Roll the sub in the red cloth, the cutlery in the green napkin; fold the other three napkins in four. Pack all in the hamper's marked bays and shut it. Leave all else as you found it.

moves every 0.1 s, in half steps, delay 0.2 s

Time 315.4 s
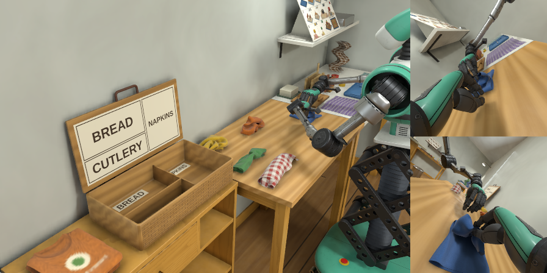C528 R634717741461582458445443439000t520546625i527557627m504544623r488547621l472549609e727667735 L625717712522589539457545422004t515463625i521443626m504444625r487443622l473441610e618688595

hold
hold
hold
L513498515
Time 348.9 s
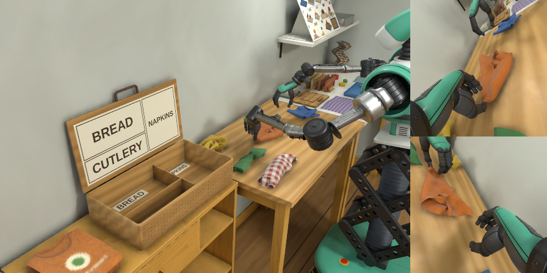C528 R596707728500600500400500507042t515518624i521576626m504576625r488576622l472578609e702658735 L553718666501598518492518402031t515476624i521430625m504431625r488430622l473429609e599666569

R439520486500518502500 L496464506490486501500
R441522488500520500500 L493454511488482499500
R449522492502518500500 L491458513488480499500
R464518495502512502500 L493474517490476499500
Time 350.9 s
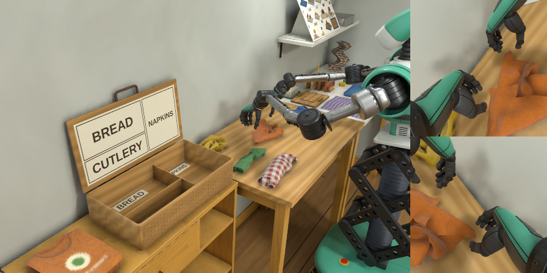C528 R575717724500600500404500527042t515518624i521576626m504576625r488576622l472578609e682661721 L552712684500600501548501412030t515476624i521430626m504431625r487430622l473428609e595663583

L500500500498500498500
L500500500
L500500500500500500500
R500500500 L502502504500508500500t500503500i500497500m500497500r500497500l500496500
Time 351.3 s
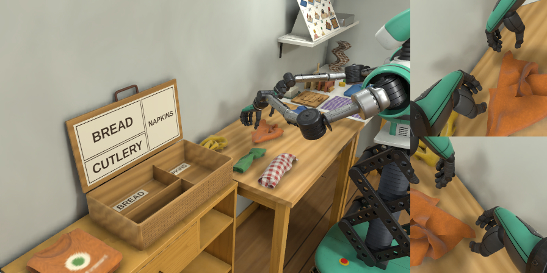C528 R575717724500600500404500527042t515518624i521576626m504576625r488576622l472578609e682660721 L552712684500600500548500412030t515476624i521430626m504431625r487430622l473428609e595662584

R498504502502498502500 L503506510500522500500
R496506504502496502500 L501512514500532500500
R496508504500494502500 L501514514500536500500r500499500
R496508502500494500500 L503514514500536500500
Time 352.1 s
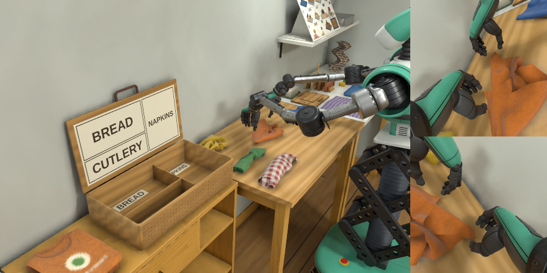C528 R573719726499600500402499522042t515518624i521576626m504576625r488576622l472578609e681661720 L553717688500600499514499401036t515479624i521428626m504428625r487427622l473425609e596663593

R500512502500498500500 L502518502
R500514500 L502516502
R500514498 L502518502500500502500
R500514498e498498498 L500520500
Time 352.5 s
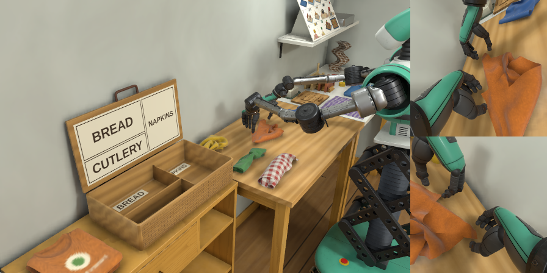C528 R573722726499600500402499519042t515518624i521576626m504576625r488576622l472578609e681662719 L553720689500600499498499400036t515479624i521428626m504428625r487427622l473425609e597663597

R500516500 L500520500
R500512500 L500516500
hold
R500500500
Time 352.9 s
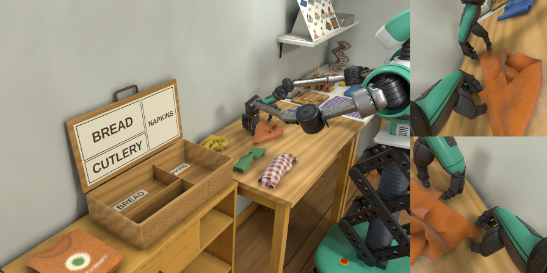C528 R573725726499600500402499520042t515518624i521576626m504576625r488576622l472578609e680662719 L553724689500600499498499400036t515479624i521428626m504428625r487427622l473425609e598664598

Li500498500
hold
hold
R500500500 Lm500499500
Li500498500
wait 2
R498500500t500505500i500495500m500495500r500495500l500495500 Lt500496500i500503500m500505500r500505500l500505500
hold
Ri500494500m500495500r500495500l501495500 Lt500496500i500504500m500505500r500505500l500505500
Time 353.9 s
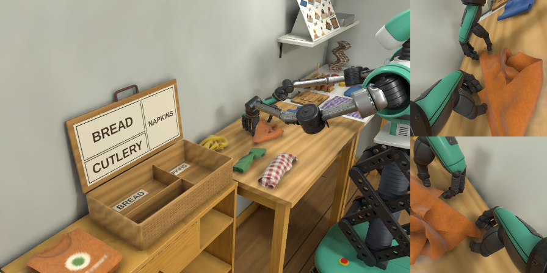C528 R573726726499600500402499520040t515519624i521574626m504574625r488574622l472576609e680662718 L553724689500600499498499400035t515478624i521428625m504428625r487428622l473426609e598664598

Rt500504500i500494500m500495500r500495500l501495500 Lt500496500i500504500m500505500r500505500l500505500
Rt500504500i500494500m500495500r500495500l500495500 Li500504500m500505500r500505500l500505500
Rt500504500i500494500m500495500r500495500l500495500 Lt500496500i500504500m500505500r500505500l500505500
Rt500504500i500494500m500495500r500495500l500495500 Lt500496500i500504500m500505500r500506500l500505500
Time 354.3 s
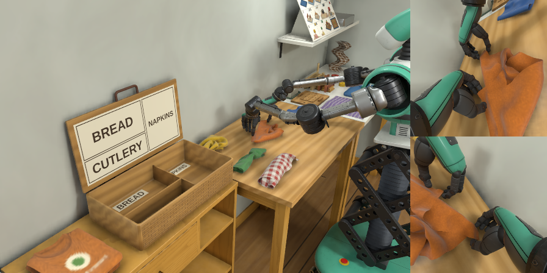C528 R573726726499600500402499520028t515524624i521567626m504568625r488568622l473570609e680662718 L553724689500600499498499400027t515474624i521431625m504434625r487434622l472432609e598664598

Rt500504500i500494500m500495500r500495500l500495500 Lt500496500i500505500m500505500r500506500l500505500
Rt500504500i500494500m500495500r500495500l500495500 Lt500496500i500505500m500505500r500506500l500505500
Rt500505500i500494500m500495500r500495500l500495500 Lt500496500i500506500m500505500r500506500l500505500
Rt500505500i500494500m500495500r500495500l500494500 Lt500496500i500506500m500505500r500506500l500505500
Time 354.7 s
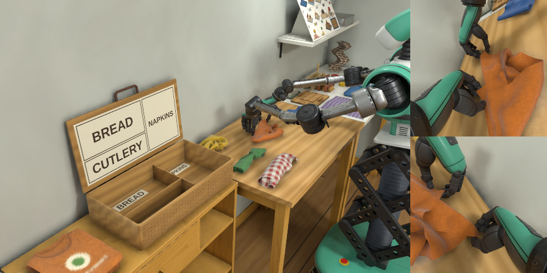C528 R573726726499600500402499520016t515529624i521560626m504562625r488562622l472564609e680662718 L553724689500600499498499400017t515470624i521434626m504441625r487442622l472439609e598664598

Rt500505500i500493500m500495500r500495500l500494500 Lt500496500i500507499m500505500r500506500l500505500
Rt500505500i500493499m500495500r500495500l500494500 Lt500496500i500508499m500505500r500506500l500506500
R500500498t500506499i500493498m500494499r500495500l500494500 Lt500495500i500507499m500505500l500506500
Rt499507499m500493499r500494500l500494500 Lt500495500i500505500m500505500r500503499l501505500
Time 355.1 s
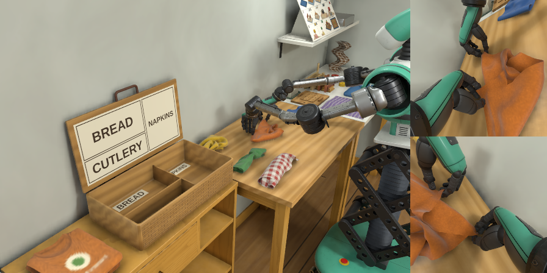C528 R573726726499600500402499520006t515534625i521553626m504556626r488555622l472556609e680662718 L553724689500600500498500400007t515465624i521440626m504447625r487449622l472445609e598664598

Rt500506500m500494500r500494500 Lt500495500i500504500m500504500
Rt500503500i499498500m500497500 Lt500495500i500505500
Rt501511497i499494498m500497498 Lt500494500i500505500
Rt502520492i498488495m500494496 Lt500493500i500506499
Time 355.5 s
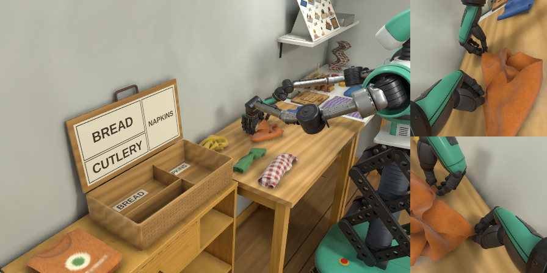C528 R573726725499600500402499520000t515536626i522550626m504550627r487548622l472550610e680662718 L553724689500600499498499400000t515461625i521446626m504453626r487453621l473451609e598664598

Rt502526489i498486494m501493496 Lt500493498i499504499m500502499
Lt501484494i499509497m501504498
Rt504523491 Lt502475490i498514494m501506496
Lt503472489i498516493
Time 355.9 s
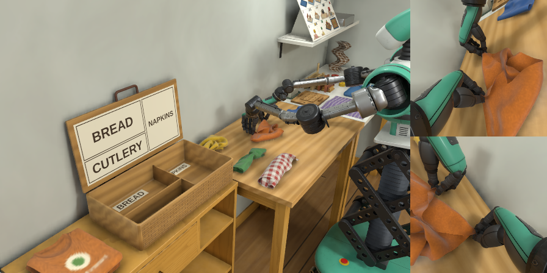C528 R573726725499600500402499520000t513539624i518551626m504546623r487547622l472549609e680662718 L553724689500600499498499400000t515460626i521448626m504453626r487453621l473451609e598664598

L500506498t503474490
hold
L500506498
L500506498m501506497
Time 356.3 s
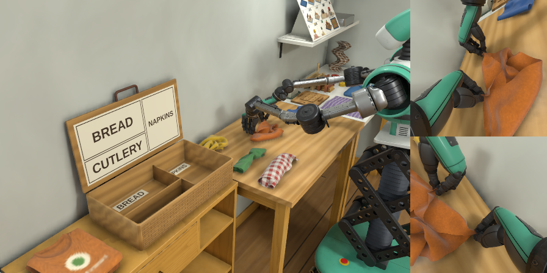C528 R573726725499600500402499520000t512540624i517551626m505546623r487547622l472549609e680662718 L553724689500600499498499400000t514457625i520447626m504453625r487453621l473451609e598664598

hold
L500506496
hold
Li499517493
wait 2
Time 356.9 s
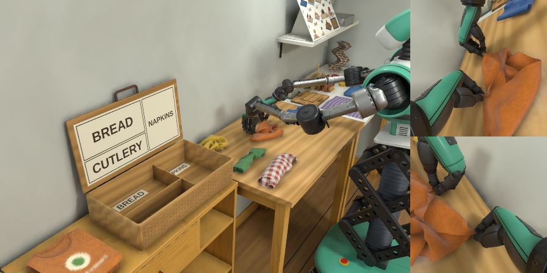C528 R573726725499600500402499520000t512540624i517551626m505546623r487547622l472549609e680662718 L553724689500600499498499400000t513456625i519447626m504453625r487453621l473451609e598664598

L498506496
hold
hold
L500506496
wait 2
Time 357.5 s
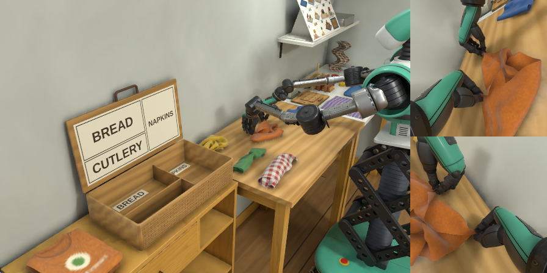C528 R573726725499600500402499520000t512540624i517551626m505546623r487547622l472549609e680662718 L553724688500600499498499400000t512456625i517447626m503453626r487453621l473451609e598664597

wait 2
R502486500 L498488494e492490495
R504470500 L496470494e489482489
R502458498 L496456496
R504458498 L498456496
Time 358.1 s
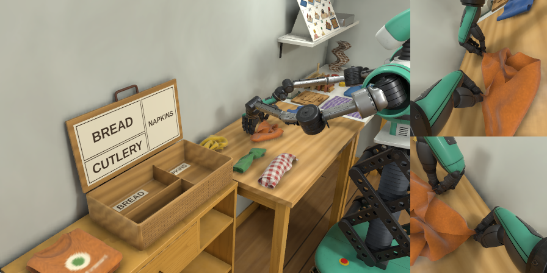C528 R574724725499600500402499520000t512540624i517551626m505546623r487547622l472549609e681661720 L553723688500600499498499400000t512456625i517447626m503453626r487453621l473451609e597663596

R504460496 L498454496
R504462496 L496458498
R504476498 L498474498
hold
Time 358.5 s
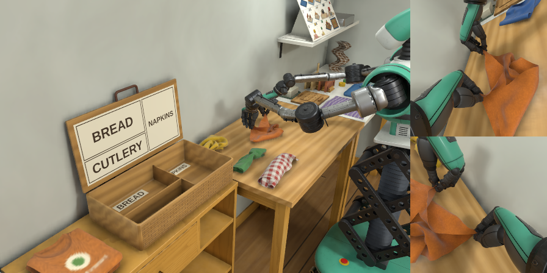C528 R574716725499600500402498520000t512540624i517551626m505546623r487547622l472549609e682659722 L552713687499600499498499400000t512456625i517447626m503453626r487453621l473451609e595660594

R500500500 L500498500
hold
hold
hold
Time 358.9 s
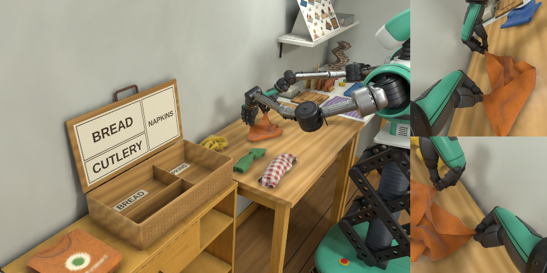C528 R574714725499600500402499520000t512540624i517551626m505546623r487547622l472549609e682659723 L552711687500600499498499400000t512456625i517447626m503453626r487453621l473451609e595659594

hold
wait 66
R502474502500502500500 L498476500500490500500
R504448504500504500500 L496452502500478500500
R504434506500506500500 L494438502502472500500
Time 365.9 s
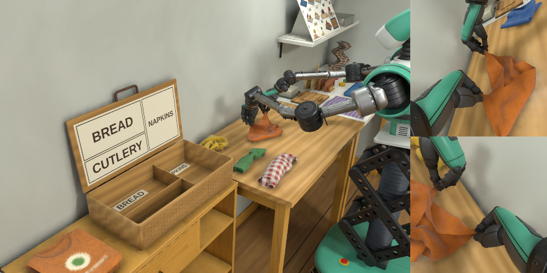C528 R574712725499600500402499520000t512540624i517551626m505546623r487547622l472549609e683658723 L552710687500600499501499400000t512456625i517447626m503453626r487453621l473451609e595659593

R506438506500506498500 L496442500502472500500
R504438506500506498500 L494442500500472500500
R504440504500506498500 L492442501500472500500
R504440504500506498500e499470512 L494442502500474500500
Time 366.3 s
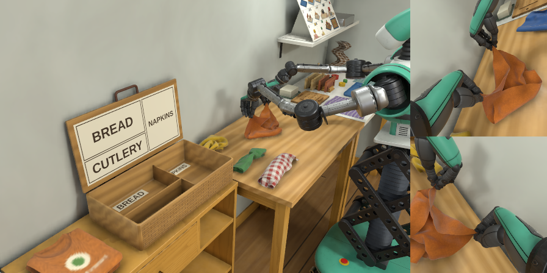C528 R575699726499600500403499524000t512540624i517551626m505546623r487547622l472549609e683654726 L550698687500600500521500402000t512457625i517447626m503453626r487453621l473451609e593655590

R504440504500506498500 L494440502500474500500e490472497
R504440506500504500500 L494442502500478500500
R504438506500504500500 L492440501500480500500
R504442506500504500500 L494444500500484500500
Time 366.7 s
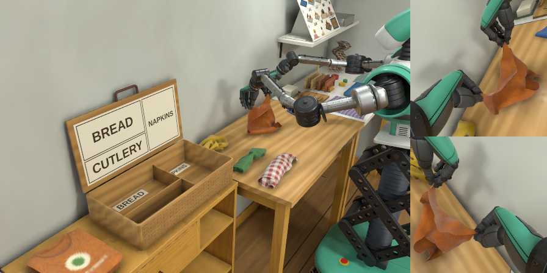C528 R576686727500600500404500528000t512540624i517551626m505546623r487547622l472549609e683648728 L549685688500600500538500408000t512457625i517447626m503453626r487453621l473451609e591650589

R502442504500504500500 L492442503500484500500
R500442506500504500500 L492442503500484500500
R500442506500506500500 L492440503500484500500
R500442506 L494442500500484500500
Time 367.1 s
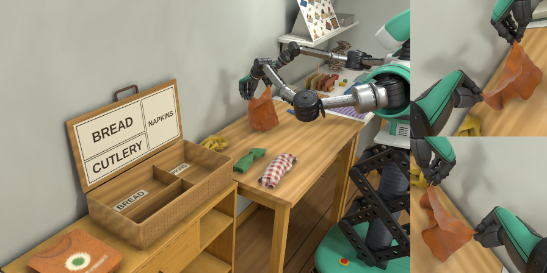C528 R576673729499600500405499532000t512540624i517551626m505546623r487547622l472549609e682643728 L547672688500600500551500414000t512457625i517447626m503453626r487453621l473451609e590645591

R500442506500504498500 L494442500500484500500
R500442506500506498500 L492442501500484500500
R500448504 L492446503500484500500
R500466504 L496466500
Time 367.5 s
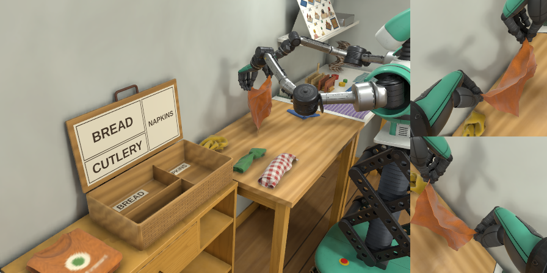C528 R576662730500600500406500535000t512540624i517551626m505546623r487547622l472549609e680637727 L546662689500600500559500419000t512457625i517447626m503453626r487453621l473451609e590640594

L500486500
hold
hold
hold
